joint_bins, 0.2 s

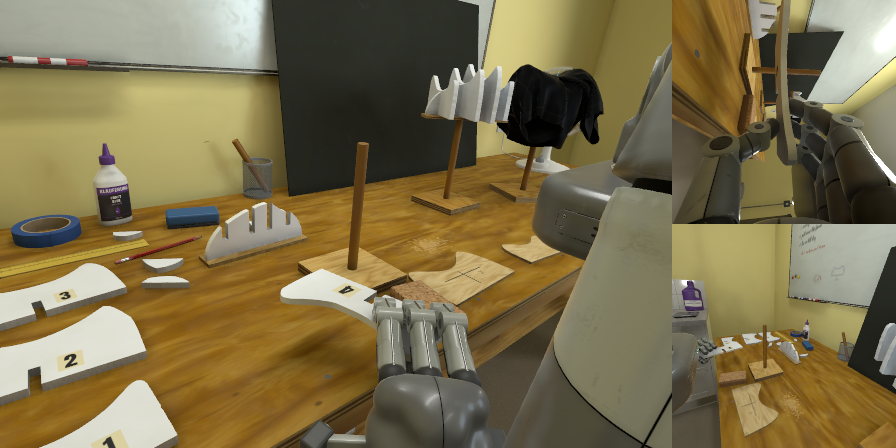R joints -104 74 -5 90 -89 134 116, 177 343 92, 76 -64 11, -8 7 99, 4, tips 0 -17 175, 30 11 178, 0 10 177, -30 9 178. Torso joints 731. Camera -52 648 359, 71 -59 -37, -62 -78 6

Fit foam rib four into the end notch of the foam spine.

133 122 134 132 127 122 137 0 128 128 128 128 128 128 128 128 128 128 128 128 128
